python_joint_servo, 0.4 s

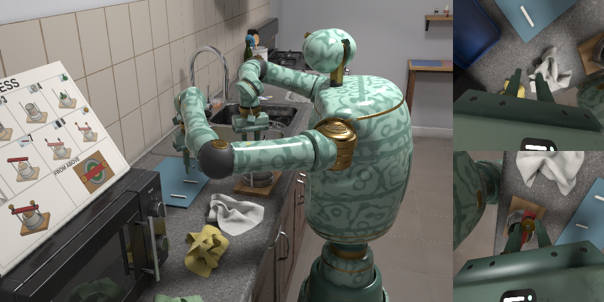R joints 113 10 -87 113 141 -109 21, 332 19 164, -1 0 -100, 89 45 -1, 28. L joints 102 40 -80 103 140 -126 56, 476 176 160, 1 0 -100, -80 -60 -1, 30. Torso joints 318. Base. Camera 59 1314 726, 24 -89 -39, -97 -25 -4
right.servo_j([1.976, 0.174, -1.520, 1.966, 2.467, -1.896, 0.365])
right.gripper.move(0.028)
left.servo_j([1.782, 0.691, -1.399, 1.805, 2.448, -2.205, 0.979])
left.gripper.move(0.030)
torso.move(0.318)
base.move(0.000, 0.000, 0.000)

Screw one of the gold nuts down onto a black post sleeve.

right.servo_j([1.992, 0.174, -1.537, 1.965, 2.466, -1.870, 0.424])
right.gripper.move(0.025)
